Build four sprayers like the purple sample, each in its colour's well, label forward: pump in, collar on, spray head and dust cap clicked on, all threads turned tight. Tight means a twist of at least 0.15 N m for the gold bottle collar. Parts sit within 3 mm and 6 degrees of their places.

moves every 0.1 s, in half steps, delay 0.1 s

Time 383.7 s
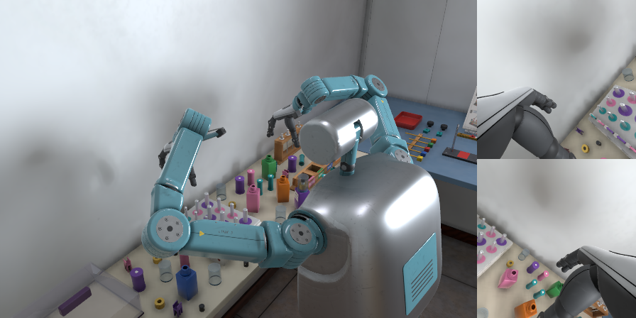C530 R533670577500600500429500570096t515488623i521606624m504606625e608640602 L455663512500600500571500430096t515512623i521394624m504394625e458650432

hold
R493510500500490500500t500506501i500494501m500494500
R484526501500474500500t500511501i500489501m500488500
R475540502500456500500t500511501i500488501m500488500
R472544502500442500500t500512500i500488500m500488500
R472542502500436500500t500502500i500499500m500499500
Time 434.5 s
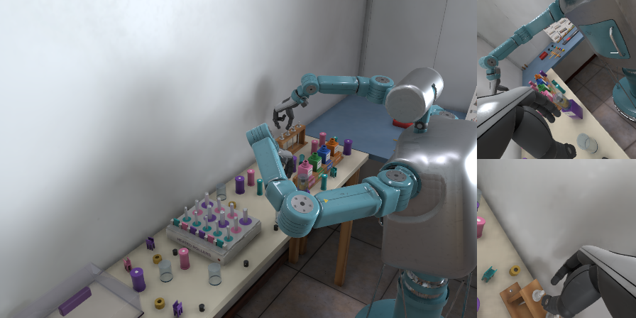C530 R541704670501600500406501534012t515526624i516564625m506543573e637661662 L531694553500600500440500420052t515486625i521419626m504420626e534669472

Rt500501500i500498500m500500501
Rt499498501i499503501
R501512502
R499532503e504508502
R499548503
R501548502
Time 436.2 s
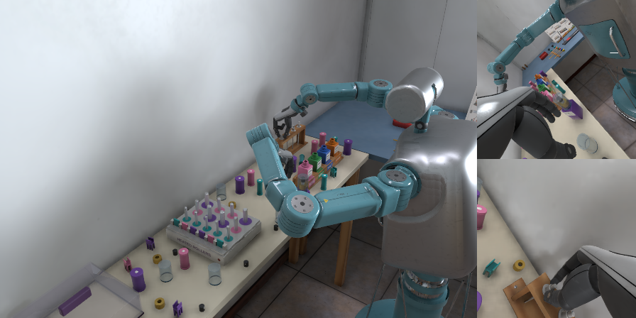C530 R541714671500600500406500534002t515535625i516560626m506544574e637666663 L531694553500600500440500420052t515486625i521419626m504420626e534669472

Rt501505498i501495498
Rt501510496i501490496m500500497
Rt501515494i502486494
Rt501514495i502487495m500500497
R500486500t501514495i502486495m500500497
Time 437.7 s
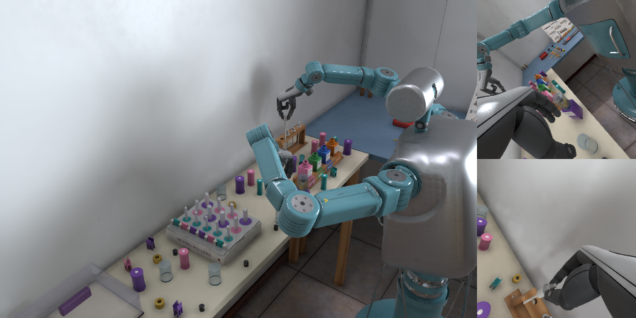C530 R544689661500600500405500532000t515536624i516558626m507544564e638653662 L531695553500600500440500420052t515486625i521419626m504420626e534668472

R534486399500488500500
R536486399499488498500
R536486399497488499500
R535488397497488499500
R534488399499490498500e497474488
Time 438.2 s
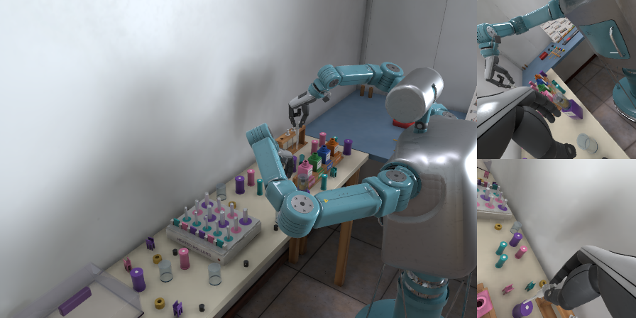C530 R554685634499600500402499522000t515536624i516558626m507545563e643648662 L531694553500600500440500420052t515486625i521419626m504420626e534669472

R530496411499492498500e492472484
R522508432500494500500e491488489
R512516461e491498494
Re496500498
R501500497
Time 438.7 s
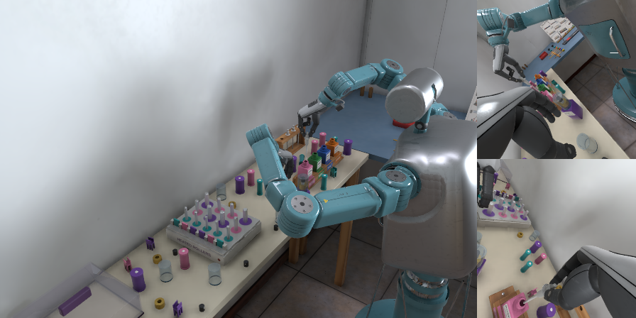C530 R560686617500600500401499517000t515536624i516558626m507545563e641644659 L531695553500600500440500420052t515486625i521419626m504420626e534669472

hold
hold
R500506500503500501500
R501512497505500504500
R499520498505500504500
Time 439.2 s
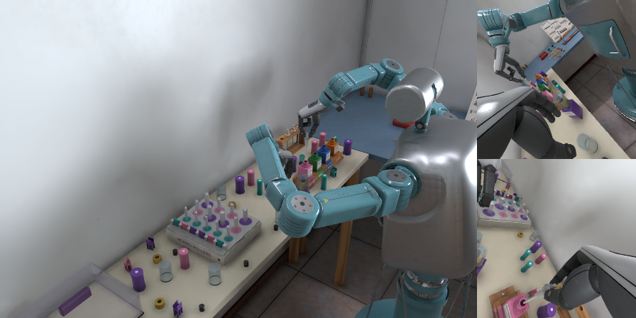C530 R560686617499600502401499517000t515536624i516558626m507545563e641644659 L531694553500600500440500420052t515486625i521419626m504420626e534669472

R499528498
R500540500
R500548500
R500556500
R500556500
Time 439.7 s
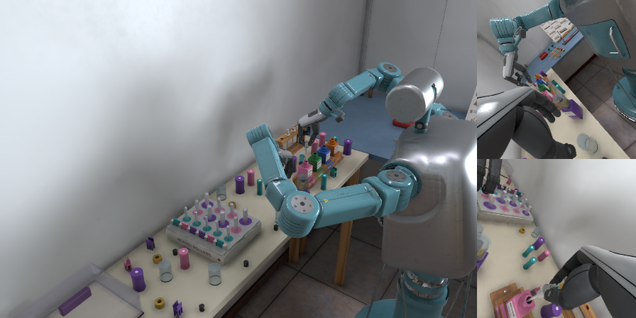C530 R560696616498600503401497517000t515536624i516558626m507545563e640648660 L531694553500600500440500420052t515486625i521419626m504420626e534669472

R501550502
R500540500
R500532500
R500530500e498508501
R500526500
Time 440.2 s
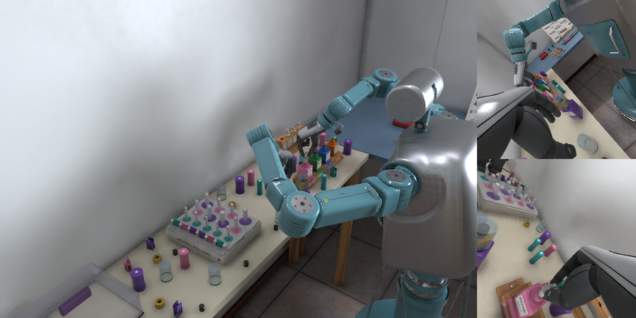C530 R560708616498600503401497517000t515536624i516558626m507545563e638655662 L531694553500600500440500420052t515486625i521419626m504420626e534669472

R500522500
R500514500
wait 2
Rt501510497i502490497
Rt500504499i500497499
Rt500499500i500501500
R498496501500502500500t500499500i500501500
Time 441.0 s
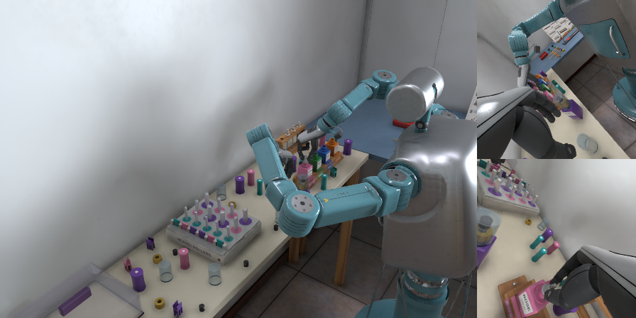C530 R560711616498600503401497517001t515536625i516558626m507545563e638656662 L531694553500600500440500420052t515486625i521419626m504420626e534668472

R497470507500500500500t500498500i500501500
R496444519t500498500i499502500
R492454556t500494500i499505500m500500502
R484482592t500493500i499507500
R479498610499500498500m500499507
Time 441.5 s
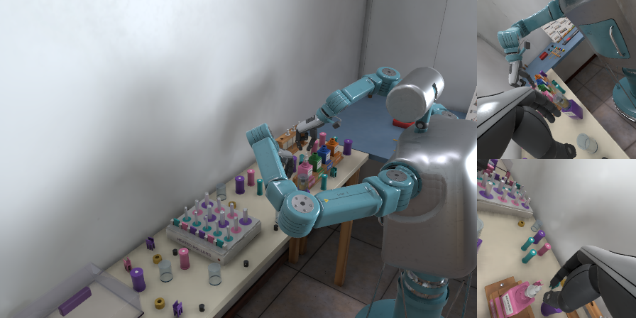C530 R558703624498600503401497517008t515531625i515562626m507545563e641653663 L531694553500600500440500420052t515486625i521419626m504420626e534668472

R479502613497500499500i500503500m500497506e531516518
R480502611497500499500t500499500m500499507e523514513
R480502611499500498500m499500505e513514508
R480502611499500498500e503518505
R480502611m500500502e494518502
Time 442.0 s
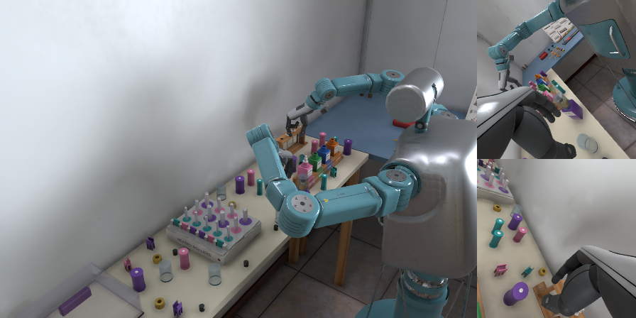C530 R553703654499600501401499517013t515527625i515567626m506543572e648658667 L531694553500600500440500420052t515486625i521419626m504420626e534669472

R483502608500500500500e489516498
R481502599500500500500m500500501e478514493
R486500574
R492502546
R496500522
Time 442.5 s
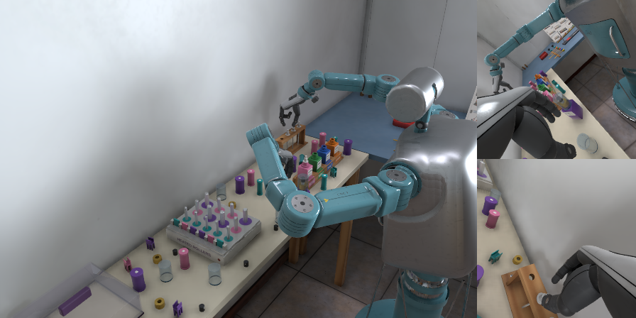C530 R548704678500600500401500517013t515527625i515567626m506543574e644662666 L531694553500600500440500420052t515486625i521419626m504420626e534668472

R498500508500500500500
hold
hold
R500522500
R500544500
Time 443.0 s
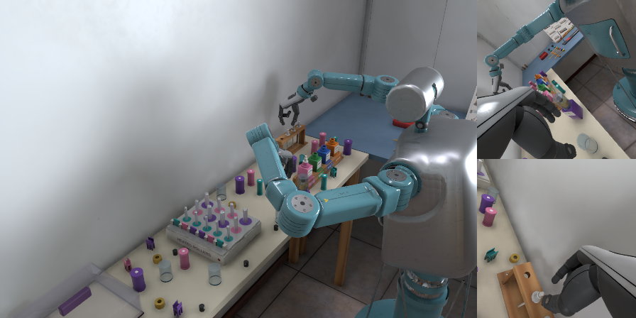C530 R548704680500600500401500516013t515527625i515567626m506543574e643662666 L531694553500600500440500420052t515486625i521419626m504420626e534668472

R500552500
R500542500
R502524499
hold
hold
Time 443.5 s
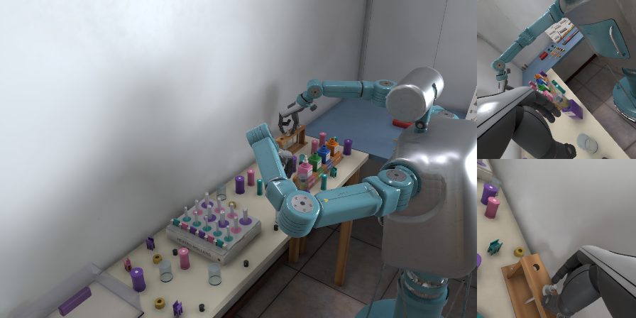C530 R548714680500600500401500517013t515527625i515567626m506543574e643667667 L531694553500600500440500420052t515486625i521419626m504420626e534668472

hold
Rt500506500i500493500
hold
Rt500506500i500492500
Rt500506500i501492500
Rt500505500i501492500
Ri501494499
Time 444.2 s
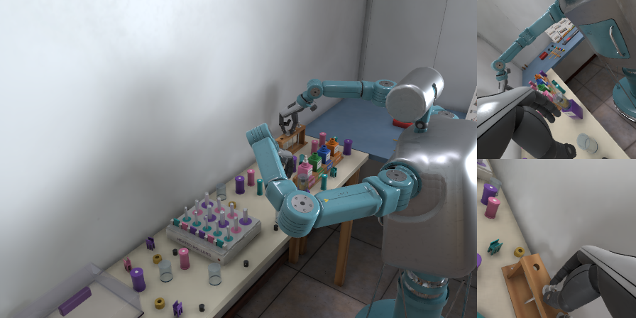C530 R548714680500600500401500517003t515533625i516559626m506543574e643667667 L531694553500600500440500420052t515486625i521419626m504420626e534668472

Rt501505498i502492497
R500502500t501511496i502488495m500500497
Rt502515494i503485494
Ri502486495m500500497
R500486500m500500497
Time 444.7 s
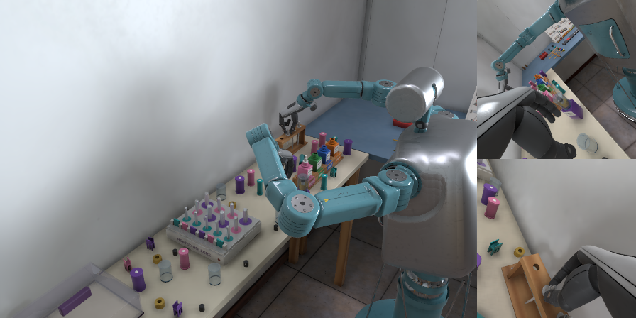C530 R548714680500600500401500517000t515535624i516556626m506543572e643667667 L531694553500600500440500420052t515486625i521419626m504420626e534668472

R500458500t501513496m500500497
R500434500i502485494m500500497e497464495
R500426500
R501426497t502513496m500500497
R501426494
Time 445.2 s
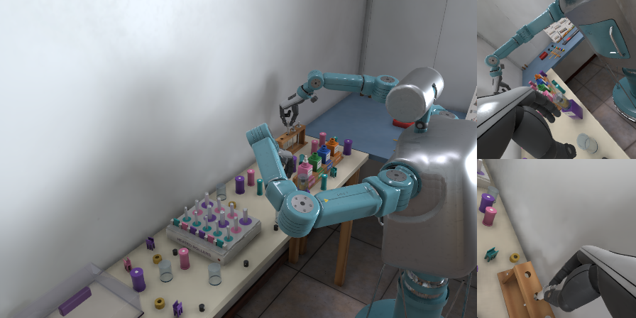C530 R548703680500600500401500517000t515535624i516556626m506544568e643662666 L531694553500600500440500420052t515486625i521419626m504420626e534668472

R511436476
R526454445m500500497
R540470419e545472513
R547480404e551470512
R549484396i502487495m500501499
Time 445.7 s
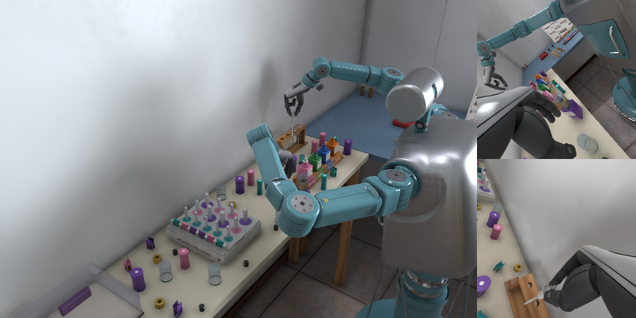C530 R553688669500600500401500517000t515534624i516556626m506544564e648654666 L531694553500600500440500420052t515486625i521419626m504420626e534668472

R549488393
R550486395
R550486395
R544492406
R533508427e504484495
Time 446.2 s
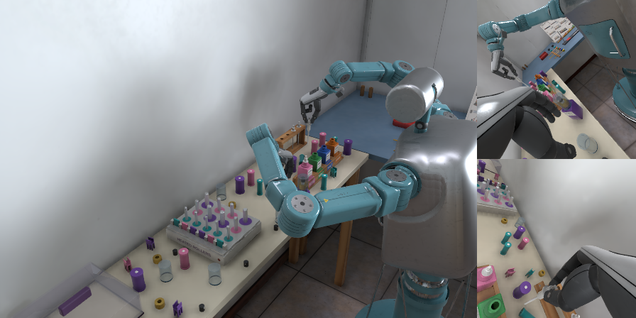C530 R566684642499600500401499517001t515535624i516556626m506545563e656648668 L531694553500600500440500420052t515486625i521419626m504420626e534668472

R521514455
R508508480
hold
hold
hold
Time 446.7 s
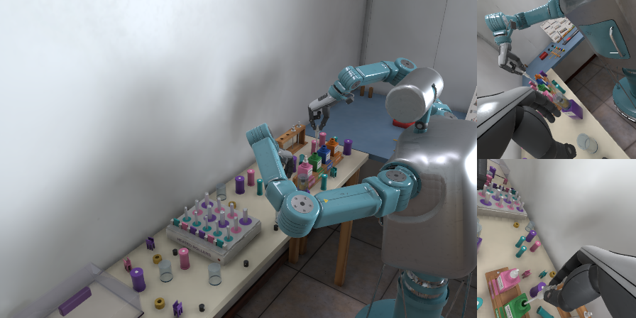C530 R571686631500600500401500517001t515535624i516556626m506545563e657646667 L531694553500600500440500420052t515486625i521419626m504420626e534669472

R497504502
R495510503499500503500
R496516505
R499520503
R500526500
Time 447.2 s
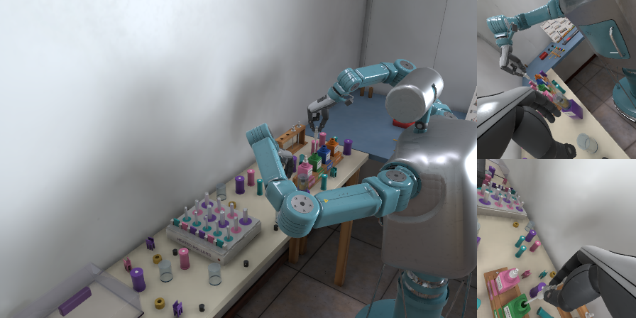C530 R571688632499600499401499517001t515535624i516556626m506545563e657647667 L531694553500600500440500420052t515486625i521419626m504420626e534669472

R500534500
R500544500
R500550500
R498550501
R500546500e497514502
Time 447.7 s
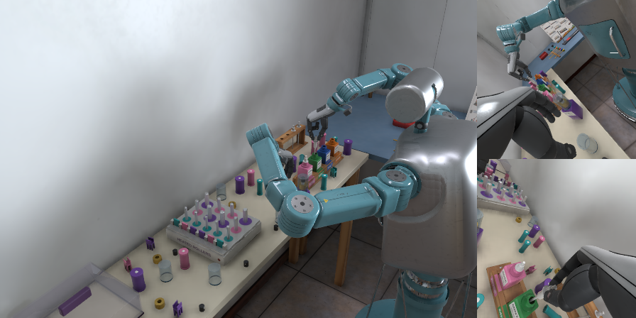C530 R570699632499600499401499517001t515535624i516556626m506545563e657652669 L531694553500600500440500420052t515486625i521419626m504420626e534669472

R500540500
R500532500
R500528500
R500524500
R500522500
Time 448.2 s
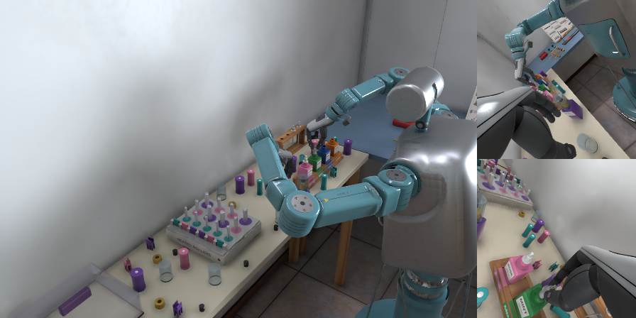C530 R570708632499600499401499517001t515535624i516556626m506545563e656656670 L531695553500600500440500420052t515486625i521419626m504420626e534668472

R500520500
R500512500
R500504500
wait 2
Rt501507498i501493498
Rt499500500i500499500
R500500500500502500500t500499500i500501500
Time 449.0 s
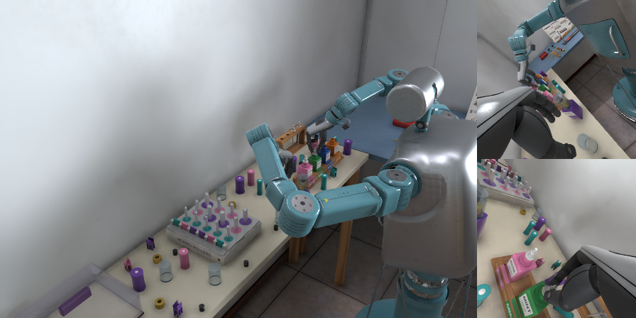C530 R570711632499600499401499517001t515534624i516556626m506545563e656658670 L531694553500600500440500420052t515486625i521419626m504420626e534668472

R499496503t500498500i500501500
R499472506t501498500i500502500
R496448515500498500500t500498500i499503500
R488456547t500493499i499509499m500500502
R479478581t500495500m500499507
